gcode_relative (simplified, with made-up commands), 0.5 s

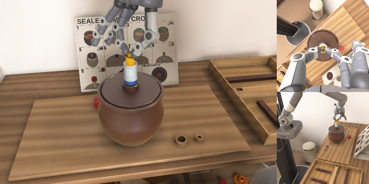R 544 247 1173, -24 25 -94, 76 64 -2, 9, tips 0 -16 175, 30 100 175, 0 16 177, -30 104 173. Base. Camera 19 356 1444, 77 -19 -61, -24 -97 0

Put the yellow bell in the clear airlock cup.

G91 G1 X0.5 Y0.3 Z-18.3 A0.0 B0.0 C0.0 S0.0
